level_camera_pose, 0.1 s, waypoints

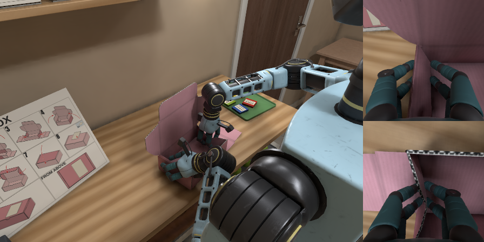R 110 638 685, 0 100 0, -59 0 -81, 0, tips 18 -6 131, 19 8 131, -19 7 130, -19 -7 131. L -33 622 549, -66 61 44, 60 7 79, 25, tips 19 21 131, 19 -21 131, -19 -20 132, -19 21 131. Base. Camera 659, 0 61 79, 100 -1 0
R527659421500600500441500419000t500500500i500500500m500500500r500500500 L492655387434561544560507579025t500500500i500500500m500500500r500500500 B500500500

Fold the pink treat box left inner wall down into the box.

R527660421500600500441500419000t501513493i500479488m500481490r500523488 L491656387434561544560508579025t500501501r500495499 B500499500
